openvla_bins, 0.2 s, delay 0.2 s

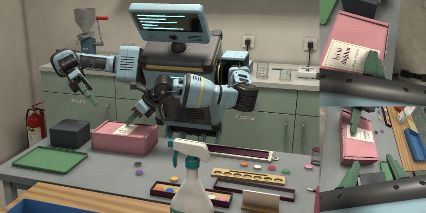R -270 -30 1630, 52 71 -48, -23 -42 -88, 60. L -122 58 1613, -65 63 42, 29 -30 91, 0. Base. Camera 1514, -1 -95 -31

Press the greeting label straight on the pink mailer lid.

128 128 128 128 128 128 140 132 109 120 128 128 128 0 128 128 128
